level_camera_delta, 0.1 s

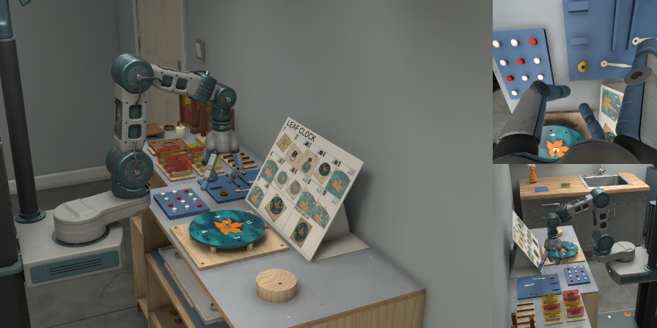R -74 786 1833, 0 100 0, 91 0 -41, 29, tips 0 -24 157, 124 0 138, 0 24 158, -124 0 138. Base. Camera 871, 0 38 93, 100 0 0

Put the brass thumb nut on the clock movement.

R501514537500502500501t500500500i500500499m500500500r500500500 B500500500
